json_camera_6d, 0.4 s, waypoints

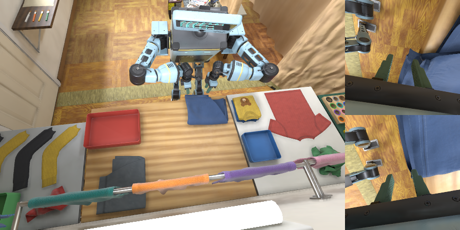R 113 -185 1223, 12 50 86, 8 85 -51, 39. L 262 -196 1234, -16 52 84, 12 85 -51, 41. Base. Camera 1835, 2 -43 -90
{"right": {"position": [0.113, -0.185, 1.223], "rotation": [0.990, -0.129, -0.064, 0.078, 0.855, -0.513], "gripper": 0.039}, "left": {"position": [0.262, -0.196, 1.234], "rotation": [0.981, -0.019, 0.194, 0.117, 0.854, -0.507], "gripper": 0.041}, "base": [0.000, 0.000, 0.000]}

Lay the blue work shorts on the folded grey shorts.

{"right": {"position": [0.100, -0.199, 1.180], "rotation": [0.992, -0.078, -0.103, 0.014, 0.858, -0.513], "gripper": 0.044}, "left": {"position": [0.262, -0.203, 1.182], "rotation": [0.988, 0.035, 0.150, 0.047, 0.861, -0.506], "gripper": 0.049}, "base": [0.000, 0.000, 0.000]}
